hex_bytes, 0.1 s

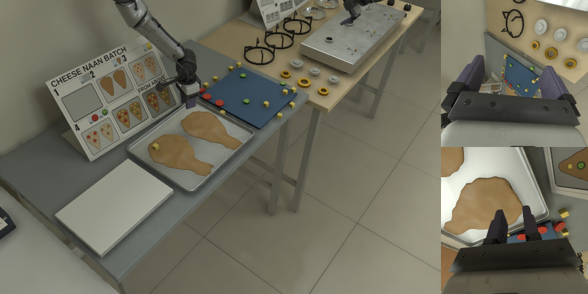R -113 986 1172, 0 100 0, -50 0 87, 29. L 462 774 1474, -54 71 46, 54 71 -46, 94. Base. Camera 1065, 0 72 69, 100 -1 0

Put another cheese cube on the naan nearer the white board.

7359007FA80C80D68CB1C800800800800800800000800800800
